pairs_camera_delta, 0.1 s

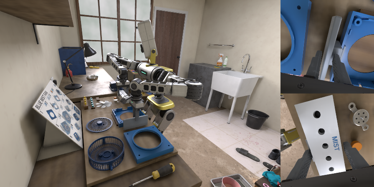R -155 7 1200, -3 93 36, -91 12 -39, 68. L -26 146 804, -2 93 37, -40 -34 85, 24. Base. Camera 514, 3 -93 -36

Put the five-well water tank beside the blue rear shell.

R: position x=+0 y=+0 z=+0 | L: position x=+0 y=+0 z=+0 rotation rx=-0.1 ry=+0.0 rz=+0.1 | base forward=+0 left=+0 turn_left=+0.0
